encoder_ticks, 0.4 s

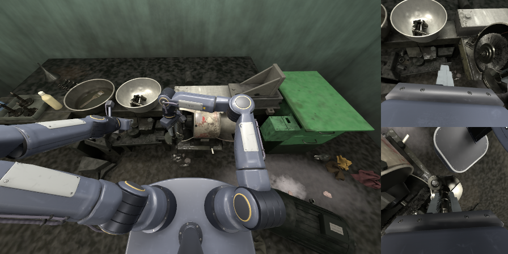R joints -4 80 65 76 113 -92 -160, 425 100 232, -21 -2 -98, -81 57 16, 23. L joints 63 11 41 127 33 4 104, 452 325 296, 66 -12 -74, -18 -98 1, 0. Torso joints 412. Base. Head 0 56. Camera 44 2 848, 56 0 -83, 0 -100 0
1999,2955,2782,2912,3335,1001,228,23,2770,2174,2514,3490,2426,2092,3233,0,412,0,0,2048,2049,2685

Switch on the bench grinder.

2015,2941,2787,2943,3339,1001,240,0,2771,2174,2515,3491,2426,2092,3232,0,412,0,0,2048,2049,2684
